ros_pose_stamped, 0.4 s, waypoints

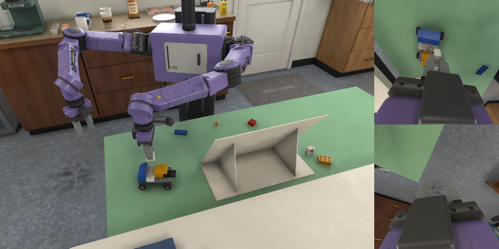R 514 -341 153, 0 0 -100, 93 -37 0, 41. L 572 -45 130, 0 0 -100, -98 -20 0, 15. Base. Camera 1196 266 787, -76 -20 -62, -22 97 -3
right_pose: {position: {x: 0.5143, y: -0.3410, z: 0.1534}, orientation: {x: -0.827, y: -0.562, z: -0.001, w: 0.000}}
right_gripper: {position: 0.0406}
left_pose: {position: {x: 0.5725, y: -0.0449, z: 0.1303}, orientation: {x: -0.775, y: 0.632, z: 0.001, w: 0.000}}
left_gripper: {position: 0.0151}
base: {forward: 0.0000, left: 0.0000, turn_left: 0.000}

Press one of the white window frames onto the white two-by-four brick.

right_pose: {position: {x: 0.5142, y: -0.3409, z: 0.1535}, orientation: {x: -0.827, y: -0.562, z: -0.001, w: 0.001}}
left_pose: {position: {x: 0.5729, y: -0.0448, z: 0.1269}, orientation: {x: -0.775, y: 0.632, z: 0.000, w: 0.001}}
left_gripper: {position: 0.0062}
